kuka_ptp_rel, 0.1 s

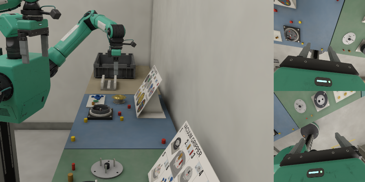R joints 4 138 26 99 -36 104 -154, 393 -370 548, 0 0 -100, 0 -100 0, 110. L joints 144 36 -124 104 -49 84 -112, 516 185 375, 0 0 -100, 27 -96 0, 62. Torso joints 639. Base. Camera 914 -1219 743, -19 93 -31, 98 21 3

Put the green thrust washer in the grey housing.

R: PTP_REL {A1 -0.05, A2 0.05, A3 0.02, A4 -0.06, A5 0.02, A6 0.01, A7 -0.02}
L: PTP_REL {A1 -0.91, A2 3.28, A3 0.10, A4 2.94, A5 -2.68, A6 -0.12, A7 2.37}
